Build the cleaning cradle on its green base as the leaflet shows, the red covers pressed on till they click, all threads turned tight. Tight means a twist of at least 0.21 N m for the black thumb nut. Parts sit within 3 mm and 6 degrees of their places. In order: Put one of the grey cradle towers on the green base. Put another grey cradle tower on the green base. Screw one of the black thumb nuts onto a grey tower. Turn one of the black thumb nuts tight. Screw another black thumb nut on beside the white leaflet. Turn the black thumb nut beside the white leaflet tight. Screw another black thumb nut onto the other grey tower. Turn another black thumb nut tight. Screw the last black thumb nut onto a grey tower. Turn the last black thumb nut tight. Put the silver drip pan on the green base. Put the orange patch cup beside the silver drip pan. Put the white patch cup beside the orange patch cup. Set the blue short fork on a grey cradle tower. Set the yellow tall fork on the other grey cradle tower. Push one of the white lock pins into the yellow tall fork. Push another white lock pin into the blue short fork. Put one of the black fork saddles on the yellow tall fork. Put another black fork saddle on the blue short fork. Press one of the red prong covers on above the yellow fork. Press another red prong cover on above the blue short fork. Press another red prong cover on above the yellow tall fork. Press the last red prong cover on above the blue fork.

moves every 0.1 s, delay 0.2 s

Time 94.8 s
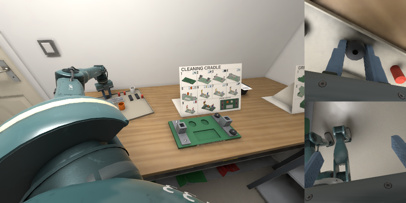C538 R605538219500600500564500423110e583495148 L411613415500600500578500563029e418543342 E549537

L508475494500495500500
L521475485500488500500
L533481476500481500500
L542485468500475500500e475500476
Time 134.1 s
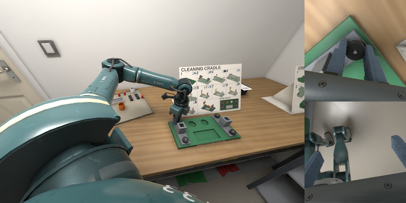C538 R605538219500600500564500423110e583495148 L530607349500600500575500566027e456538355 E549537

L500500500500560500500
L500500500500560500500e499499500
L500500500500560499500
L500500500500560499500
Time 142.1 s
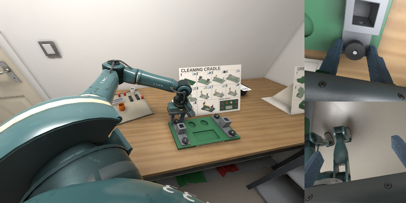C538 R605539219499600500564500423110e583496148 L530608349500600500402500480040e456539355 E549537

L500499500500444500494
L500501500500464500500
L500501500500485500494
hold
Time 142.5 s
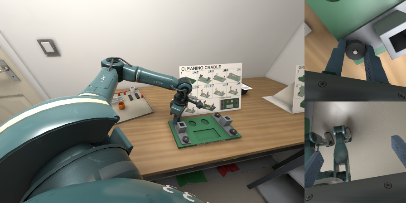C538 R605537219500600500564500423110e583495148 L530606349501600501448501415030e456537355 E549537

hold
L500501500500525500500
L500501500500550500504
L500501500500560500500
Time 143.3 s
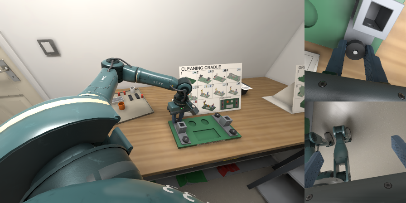C538 R605537219500600500564500423110e583495148 L530606349501600500402501482029e456538355 E549537

L500501500500561500500e499499500
L499501500500562500500
L499501500500562500500
L499501500500562500500
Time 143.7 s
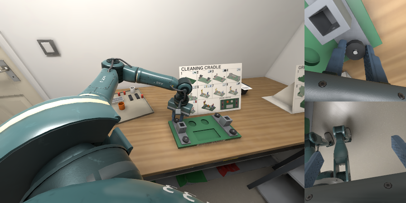C538 R605537219499600500564500423110e583495148 L530606349500600500424500565029e456538355 E549537

L499501500500562500500e499499500
L499501500500561500500
L499501500500561500500
L499501500500562499500e498500500
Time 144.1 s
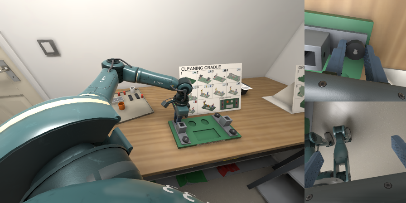C538 R605537219500600500564500423110e582495148 L530606349500600500503500600029e456538355 E549537

L499501500500561499500
L499501500500561500500
L499501500501561500500e500500500
L499501500501562500500
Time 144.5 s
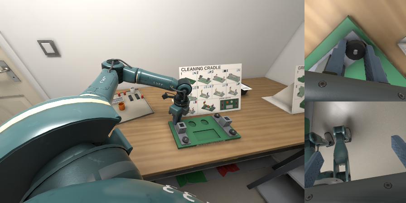C538 R605538219500600500564500423110e583495148 L530607348501600500579500561029e456538355 E549537

L499501501500562500500
L500501501500561500500e499500500
L500501501500553500510
L500501500500512500500
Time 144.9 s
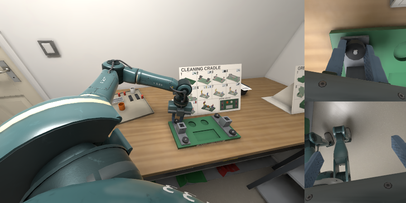C538 R605538219500600500564500423110e583495148 L530607349500600500597500476029e456539355 E549537

L500500500500467500500e500498499
L500499500500443500500
L500499500500439500500
L500499500500438500500
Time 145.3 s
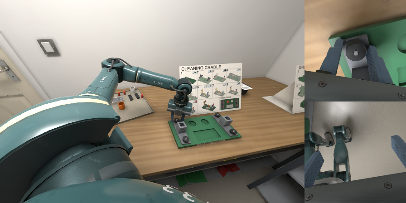C538 R605536219499600500564500423110e583494148 L530605349500600500598500478039e456536355 E549537

L500501500500439500500e502497500
L500500500500438500500
L501500500500438500500
L500501500500439500500
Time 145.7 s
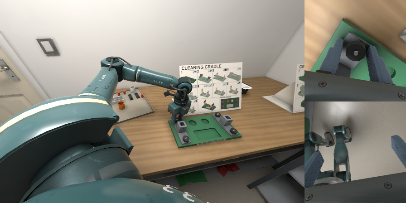C538 R605536219500600500564500423110e582495148 L530606348501600500579500562039e456537355 E549537

L500500500500439500500
L500500500500439500500
L500500500500439500500e501498500
L500500500500439500500
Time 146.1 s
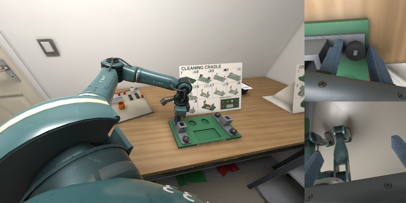C538 R605536219499600500564500423110e582495148 L530606348501600500502500600039e456537355 E549537

L500500500500439500500
L500500500499438500500
L500500500499439500500e500499500
L500500500500440501500
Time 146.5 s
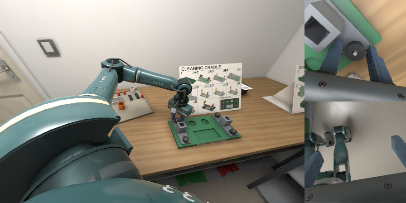C538 R605537219500600500564500423110e582495148 L530606348501600500423500564039e456538355 E549537

L500500500500438501500
L500500500500438500500e499500500
L500500501500439500494
L500500500500439500500
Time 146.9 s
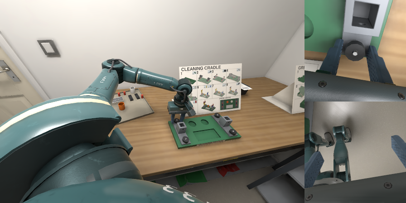C538 R605538219500600500564500423110e583495148 L530607348500600500402500481039e456538355 E549537

L500500500500442500494e500498500
L500500500500463500494
L500500500500486500494
hold
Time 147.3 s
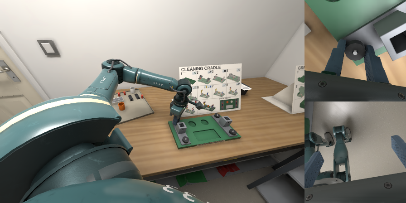C538 R605538219500600500564500423110e583495148 L530607349501600500448501415029e456539355 E549537

hold
L500500500500500500494
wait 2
L500500500500524500490
L500500500500548500500
L500500500500559500500
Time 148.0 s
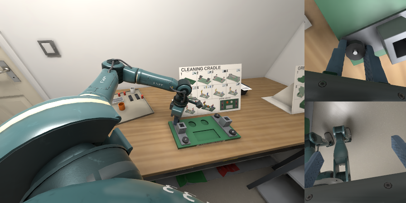C538 R605538219499600500564500423110e583495148 L530608349501600500450501413028e456538355 E549537

L500500500500559500500e500499500
L500500500500560500500
L500500499500560500500
L500500499500560500500
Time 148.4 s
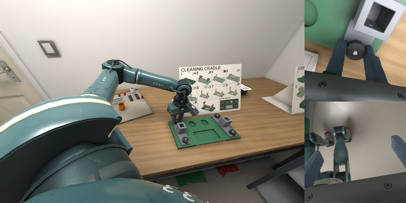C538 R605538219500600500564500423110e583495148 L530608349501600500402501480028e456539355 E549537

L500500499500559500500e500497500
L499500500500559500500
L499500500500559500500
L499500500500560500500
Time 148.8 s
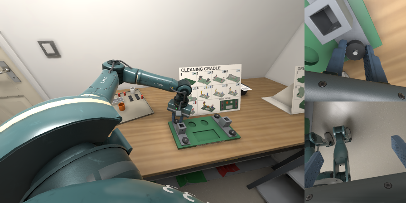C538 R605539219500600500564500423110e583496148 L530608349500600500421500562028e456540355 E549537

L499500500500560500500
L499500500500560499500e500497499
L499500500500559499500
L499500500500559500500
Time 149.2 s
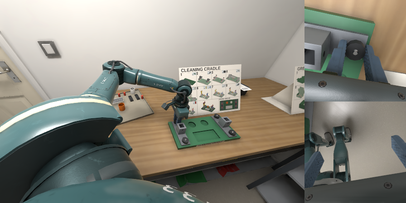C538 R605539219499600500564500423110e583495148 L530608349500600500496500600028e456540355 E549537

L499500500500559500500
L499500500500560500500
L499500500500557500500e500498500
L499500501500543500500
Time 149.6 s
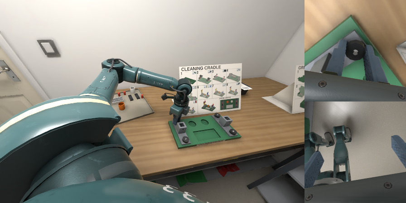C538 R605537219499600500564500423110e583495148 L530607348501600500573500568028e456538355 E549537

L499500501501528500500
L500500501501519500500
L500500501500517500500
L500500501500517500500
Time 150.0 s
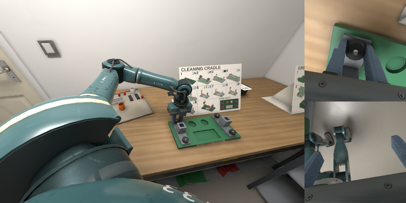C538 R605538219500600500564500423110e583495148 L530608348500600500598500519028e456538355 E549537

L500500501500517500500
L500500501500517500500
L500500501500517500500
L500500501500517500500
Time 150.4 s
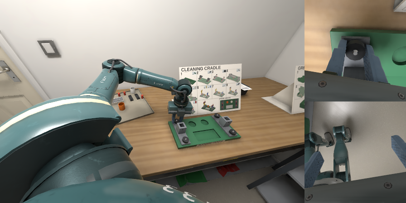C538 R605538219500600500564500423110e583495148 L530608348500600500600500494028e456538355 E549537

L500500501500517500500
L500500500500517499500
L500500500500517499500e499497500
L499500500500517500500
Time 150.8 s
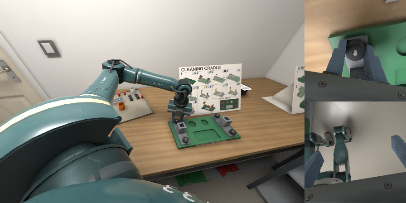C538 R605538219500600500564500423110e583495148 L530608349500600500595500470028e456539355 E549537

L500500500501517500500
L500500500501518500500
L500500500500517500500
L500500500500513500500
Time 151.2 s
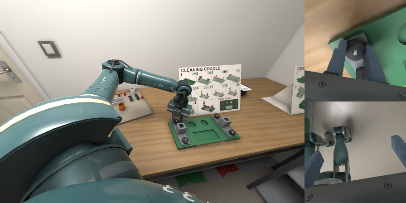C538 R605539219500600500564500423110e583496148 L530609349501600500585499448027e456539355 E549537

R500500500 L500500500500497500500
hold
L500500500500495500500
hold
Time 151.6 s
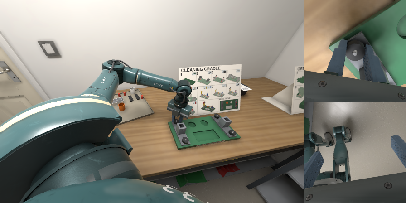C538 R605539219500600500564500423110e583496148 L530609349501600500581500441027e456539355 E549537

hold
L500500500500499500514
hold
hold
hold
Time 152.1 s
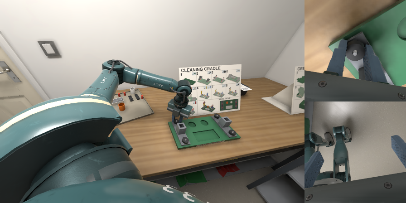C538 R605539219500600500564500423110e583496148 L530609349501600500582500442027e456539355 E549537

L499496500500499500500
L498484501500497500500
L490474505500492500500
L470476515500481500500
